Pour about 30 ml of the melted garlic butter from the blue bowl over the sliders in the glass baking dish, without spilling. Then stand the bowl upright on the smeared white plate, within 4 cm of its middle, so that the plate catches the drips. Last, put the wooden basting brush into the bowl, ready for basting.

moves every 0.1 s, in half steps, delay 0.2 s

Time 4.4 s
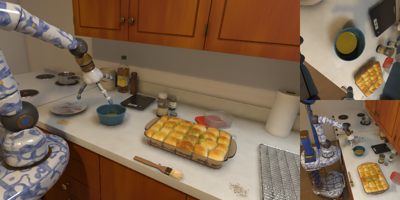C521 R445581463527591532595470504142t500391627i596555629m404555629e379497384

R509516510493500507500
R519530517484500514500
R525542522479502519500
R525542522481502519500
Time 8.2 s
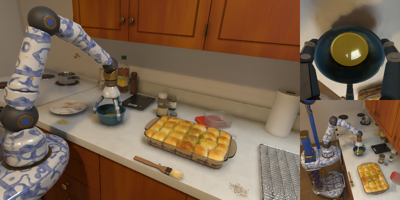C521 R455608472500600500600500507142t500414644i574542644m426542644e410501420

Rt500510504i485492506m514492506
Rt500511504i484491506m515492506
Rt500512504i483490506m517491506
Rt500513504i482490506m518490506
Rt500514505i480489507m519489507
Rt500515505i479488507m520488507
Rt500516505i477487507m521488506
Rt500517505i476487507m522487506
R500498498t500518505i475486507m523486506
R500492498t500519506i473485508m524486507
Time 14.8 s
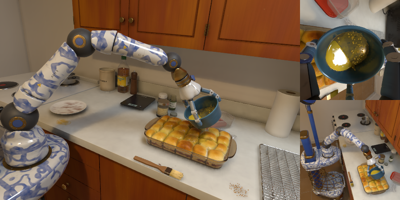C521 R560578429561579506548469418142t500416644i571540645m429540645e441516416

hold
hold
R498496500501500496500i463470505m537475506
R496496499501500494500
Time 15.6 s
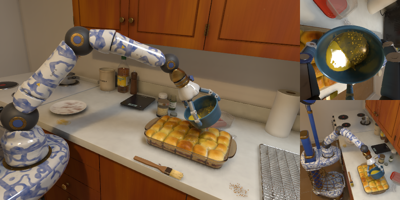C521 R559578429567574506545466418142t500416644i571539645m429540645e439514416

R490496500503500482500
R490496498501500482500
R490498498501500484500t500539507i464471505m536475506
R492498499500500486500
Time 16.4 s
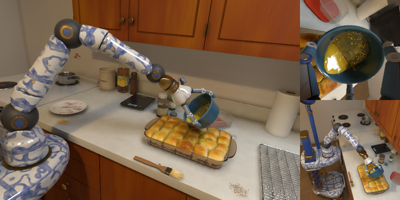C521 R556578429581558508537460416142t500416644i571539645m429539645e431509416

R494498501499500492500
R494498499501500492500
R494500499501500492500t500540507m535475506
R494498499501500492500
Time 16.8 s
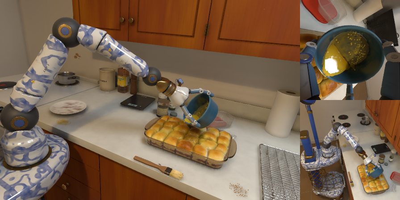C521 R555578428584553508534458416142t500416644i571539645m429539645e430508416

R494498501501500492500
R494498499500500490500
R494498499500500490500
R494498499501500492500
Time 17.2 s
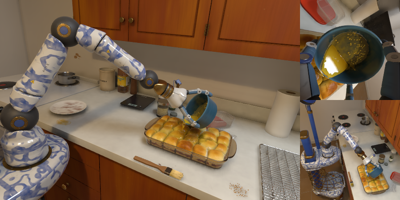C521 R554579428587548508532456416142t500416644i571539645m429539645e430508415

R494498499501500492500
R496498499501500492500t500541507i465470505m534475506
R496500501501500494500
R496500499499500496500
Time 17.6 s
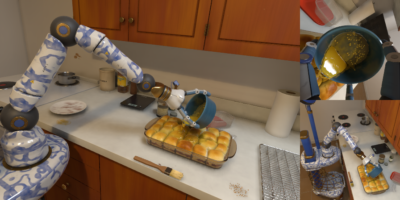C521 R554579428590543508530455416142t500416644i571539645m429539645e429507415

R498496500499500496500
R498496500
hold
hold
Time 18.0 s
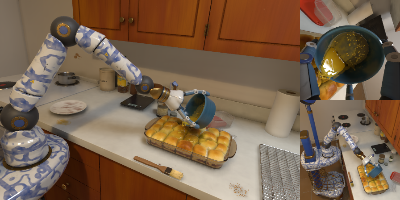C521 R554579428590542508529454416142t500416644i571539645m429539645e429507415

hold
hold
Ri466470505m533476506
R500496500500500502500
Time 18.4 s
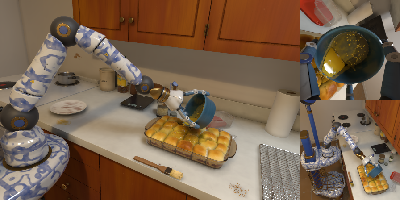C521 R554579428590542508529454416142t500416644i571539645m429539645e429507415

R502496500501500506500
R504496501500500510500
R508494499499500516500
R510492500498500522500
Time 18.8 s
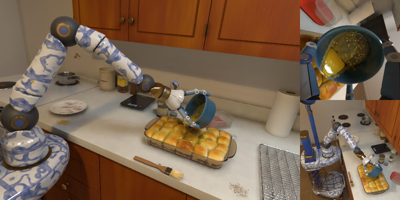C521 R554579428588546508531456416142t500416644i571539645m429539644e429508415

R512492500498500524500
R512494500498500524500
R512494500498500524500
R512492500498500524500
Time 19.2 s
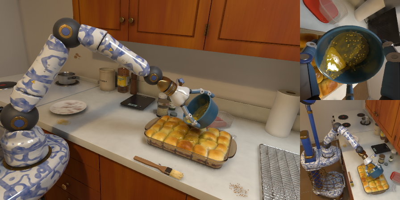C521 R557579429577563507539461417142t500416644i571539645m429539644e432509416

R510492500498500522500t500542506i467470505
R508494499499500518500
R506494501500500512500
R504494501501500508500
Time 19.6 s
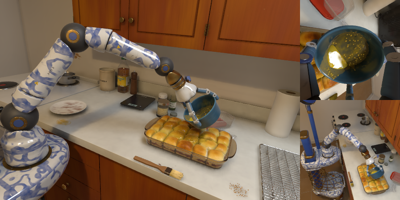C521 R559578429567574506545466417142t500416644i571539645m429539644e437513417

hold
hold
hold
hold
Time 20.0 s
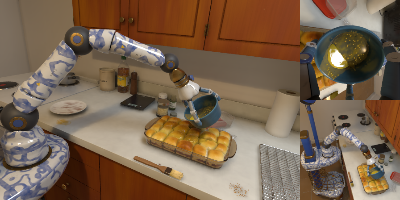C521 R559578429564576506546468417142t500417644i571539645m429540644e439514417

hold
hold
hold
Ri468470505m532476506
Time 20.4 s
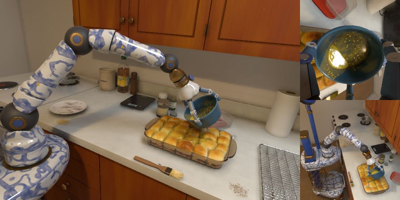C521 R559578429564576506546468417142t500417644i571539645m429540644e439514417

hold
hold
hold
hold
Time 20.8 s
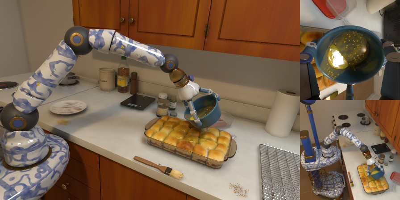C521 R559578429564576506546468417142t500417644i571539645m429540644e439514417

hold
hold
hold
hold
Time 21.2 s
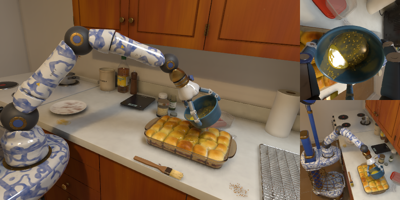C521 R559578429564576506546468417142t500417644i571539645m429540644e439514417

hold
hold
hold
hold
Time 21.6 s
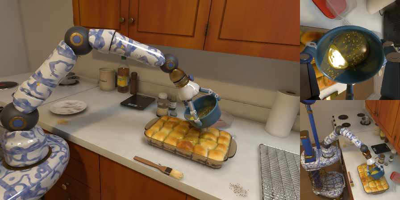C521 R559578429564576506546468417142t500417644i571539645m429540644e439514417

hold
hold
hold
Ri469470505m531476506
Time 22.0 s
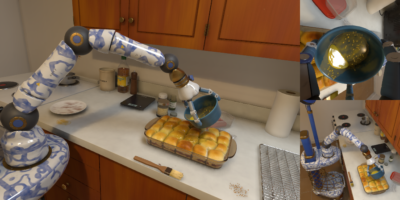C521 R559578429564576506546468417142t500417644i571539645m429540644e439514417

hold
hold
hold
hold
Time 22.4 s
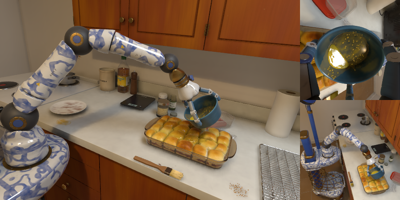C521 R559578429564576506546468417142t500417644i571539645m429540644e439514417

hold
hold
hold
hold
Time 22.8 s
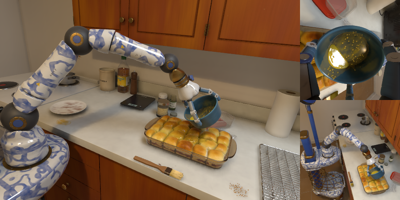C521 R559578429564576506546468417142t500417644i571539645m429540644e439514417

hold
hold
hold
hold
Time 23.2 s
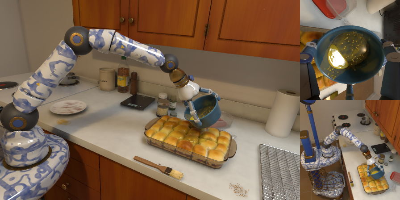C521 R559578429564576506546468417142t500417644i571539645m429540644e439514417

hold
hold
hold
hold
